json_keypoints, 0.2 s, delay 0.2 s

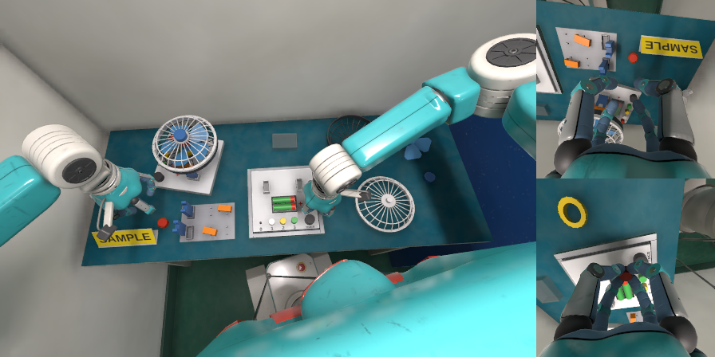R 304 -66 85, -1 -1 -100, -34 94 0, 10, tips 0 -11 122, 12 0 122, 0 13 122, -12 0 122. L 401 322 181, 0 0 -100, -60 80 0, 35, tips 0 25 123, 24 0 124, 0 -24 123, -24 0 124. Base. Camera 168 91 694, 37 -9 -93, -29 -96 -2
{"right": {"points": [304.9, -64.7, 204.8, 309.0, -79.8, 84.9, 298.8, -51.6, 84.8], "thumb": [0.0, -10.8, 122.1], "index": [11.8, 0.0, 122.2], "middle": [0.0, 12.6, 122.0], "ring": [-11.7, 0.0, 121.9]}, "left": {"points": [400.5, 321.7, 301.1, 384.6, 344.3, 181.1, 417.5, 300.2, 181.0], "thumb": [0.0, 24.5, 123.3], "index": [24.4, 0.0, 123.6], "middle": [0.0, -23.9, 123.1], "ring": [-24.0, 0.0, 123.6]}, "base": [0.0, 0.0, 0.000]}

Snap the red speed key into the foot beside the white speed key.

{"right": {"points": [313.1, 49.6, 203.8, 318.0, 40.3, 83.9, 307.7, 57.5, 83.8], "thumb": [0.0, 17.1, 99.3], "index": [-26.2, 0.0, 87.2], "middle": [0.0, -25.5, 87.9], "ring": [25.3, 0.0, 87.9]}, "left": {"points": [400.6, 321.9, 300.7, 384.6, 344.5, 180.7, 417.5, 300.3, 180.7], "thumb": [0.0, 24.5, 124.1], "index": [24.0, 0.0, 123.5], "middle": [0.0, -24.0, 123.0], "ring": [-23.9, 0.0, 123.6]}}
